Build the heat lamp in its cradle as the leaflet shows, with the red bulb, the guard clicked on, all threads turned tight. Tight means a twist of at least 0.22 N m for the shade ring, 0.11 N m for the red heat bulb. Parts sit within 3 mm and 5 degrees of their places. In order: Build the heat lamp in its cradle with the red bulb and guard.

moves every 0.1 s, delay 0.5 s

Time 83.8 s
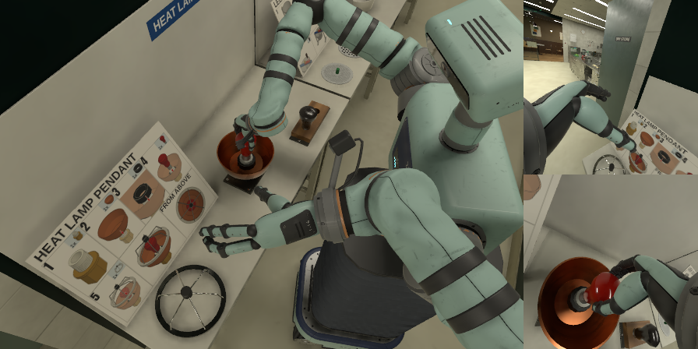C556 R491692409500600500448500586051t512508604i518571605m504571605e532615449 L493605307433553552567513574081t513510603i518411604m503411605e579597240

R501501501500521500500
R501501502500541500500
R501501501500550500500
R501501501500551500500e489518483
R501501501500551500500
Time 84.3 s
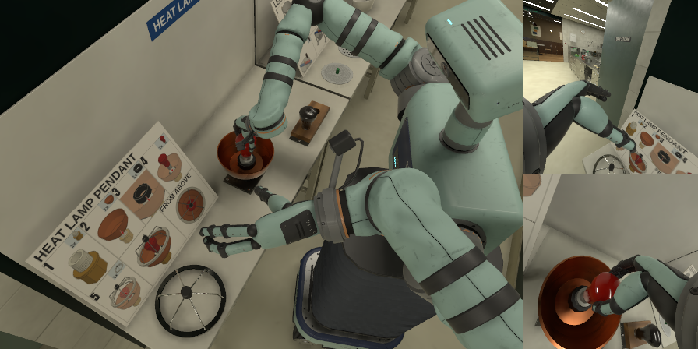C556 R490694409500600500449500586051t513508604i518571605m504571605e531616448 L493605307433553552567513574081t513510603i518411604m503411605e579597240

R502500502500551500500
R502500501500551500500
R502501501500552500500t502518498m500493499
R502500501500552500500
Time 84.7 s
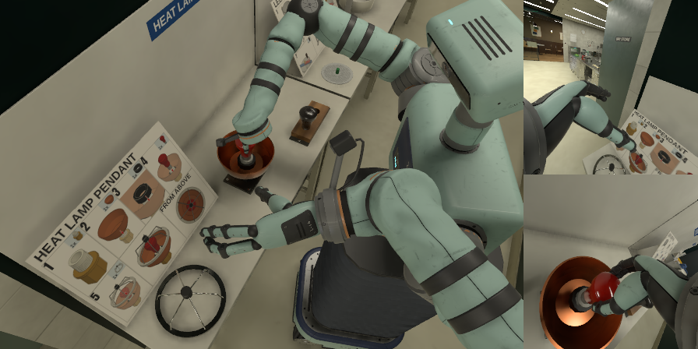C556 R490694409500600500506500600051t513507604i518570605m504571605e526621440 L493605306433553552567513574081t513510603i518411604m503411605e578597240

R501500501500551500500e504529517
R501500501500551500500
R502501501500551501500
R502501502500551501500
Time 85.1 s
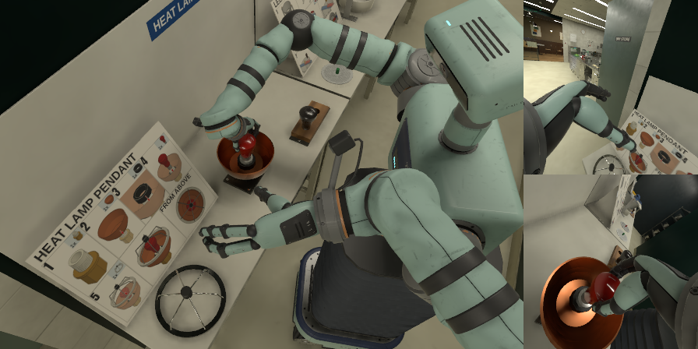C556 R490694409500600500574500567051t512507604i518570605m504571605e524629439 L493605307433553552567513574081t513510603i518411604m503411605e579597240

R501500502499552500500
R501500501499552500500e523544529
R501500501500551500500
R501500501500551500500
